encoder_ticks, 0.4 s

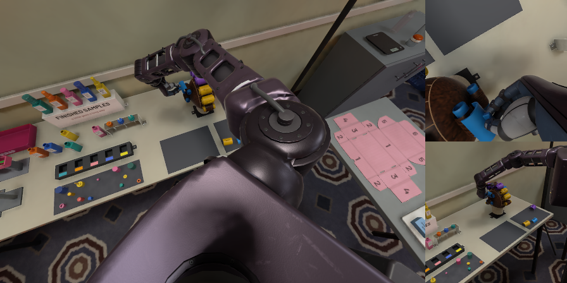R joints 76 33 -110 56 69 -71 -41, 546 -356 992, -11 -88 -45, 24 42 -88, 1, tips 13 32 104, 19 45 105, 6 45 105, -8 36 47, -18 35 43. Torso joints 853. Base. Head -51 66. Camera 89 -49 1551, 25 -31 -91, -78 -63 0
2914,2422,791,2683,2827,1241,1586,1,13,32,104,19,45,105,6,45,105,-8,36,47,-18,35,43,853,0,0,2048,1467,2799

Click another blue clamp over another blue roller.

2902,2434,836,2631,2895,1248,1542,0,14,44,99,18,39,102,5,39,102,-8,36,47,-18,35,43,853,0,0,2048,1469,2798
